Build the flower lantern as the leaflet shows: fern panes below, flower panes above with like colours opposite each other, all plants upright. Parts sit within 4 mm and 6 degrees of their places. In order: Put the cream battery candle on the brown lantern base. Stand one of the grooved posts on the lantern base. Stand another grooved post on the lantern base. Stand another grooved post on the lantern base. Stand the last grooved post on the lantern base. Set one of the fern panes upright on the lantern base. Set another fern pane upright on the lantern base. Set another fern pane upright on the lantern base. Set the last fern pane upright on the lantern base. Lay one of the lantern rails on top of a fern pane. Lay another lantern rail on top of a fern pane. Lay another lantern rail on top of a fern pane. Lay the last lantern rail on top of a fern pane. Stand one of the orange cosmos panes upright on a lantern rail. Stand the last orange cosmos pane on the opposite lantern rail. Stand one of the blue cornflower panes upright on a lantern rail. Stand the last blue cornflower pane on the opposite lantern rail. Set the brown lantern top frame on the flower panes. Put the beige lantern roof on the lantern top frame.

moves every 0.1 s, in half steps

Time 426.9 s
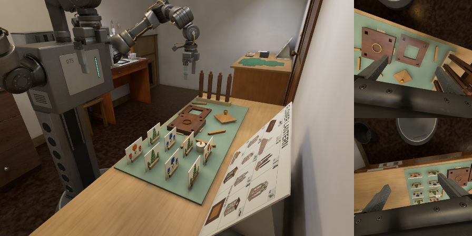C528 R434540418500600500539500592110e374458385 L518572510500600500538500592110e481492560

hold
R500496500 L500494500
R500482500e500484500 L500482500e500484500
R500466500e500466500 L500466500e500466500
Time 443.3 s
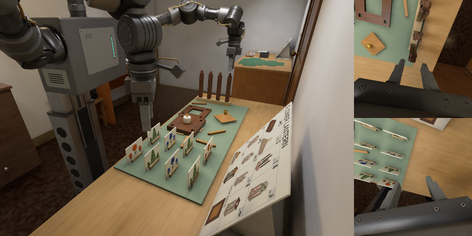C528 R481562360500600501504501400058e429477335 L579570536499600500546500589038e516493541

R469482395e439504466
R475486416
R484490446
R492494476
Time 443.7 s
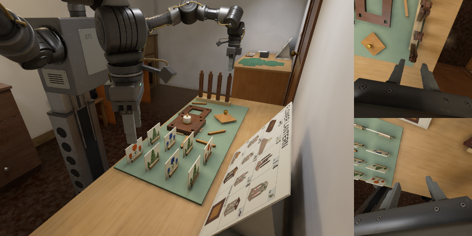C528 R477560345500600501504501400058e419478329 L579570536500600500546500589038e516493541

hold
hold
hold
L501520498
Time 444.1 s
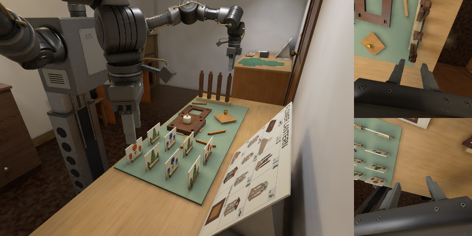C528 R477560344500600500504500400058e418478329 L580570536500600500546500589038e516493541

L501544498
L500568500
L502578501499500497500
L502574501
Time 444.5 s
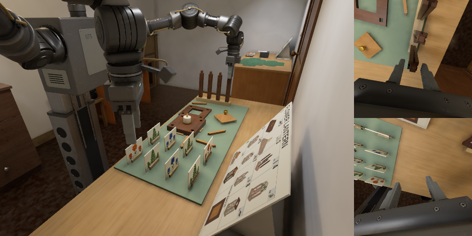C528 R477560344500600500504500400058e418478329 L580583536500600500546500589038e518499544

L500560500e508546510
L498538499e507540500
L498518499500500500500
L500506500
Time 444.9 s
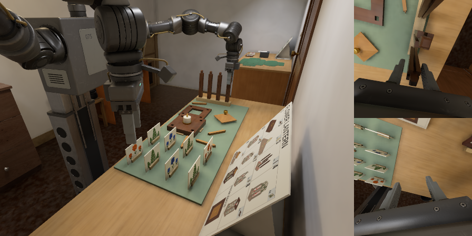C528 R477560344500600500504500400058e418478329 L580590536500600500546500589038e519507545

hold
hold
L500500500500500500462
hold
hold
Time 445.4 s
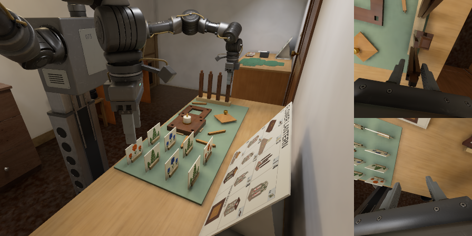C528 R477560345500600500504500400058e418478329 L580590536500600500546500589036e519507545

hold
hold
hold
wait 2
L499468502
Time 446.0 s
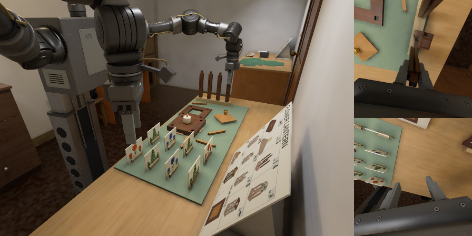C528 R477560344500600500504500400058e418478329 L580590536500600500546500589022e519507545

L497438498500502500500
L488410485500508500500
L475404466502518501500
L460420444500528500500
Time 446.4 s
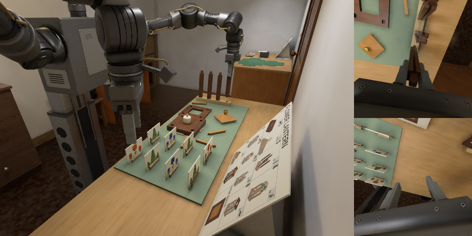C528 R477560345500600500504500400058e418478329 L578575533500600500551500586022e517497545

L450446428500536500500
L444472422500540500500e483454510
L444484419499542502500e487466501
L442494418499544502500e492476494
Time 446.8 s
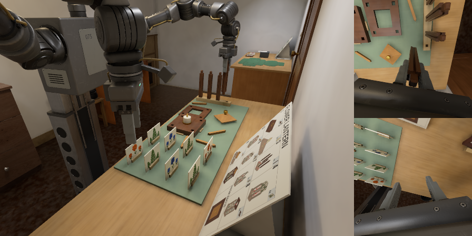C528 R477560345500600500504500400058e418478329 L568568518501600500571499570022e513488547

L442498418499544502500e495484489
L442502418500542500500
L442504418500540500500
L442508418499542502500
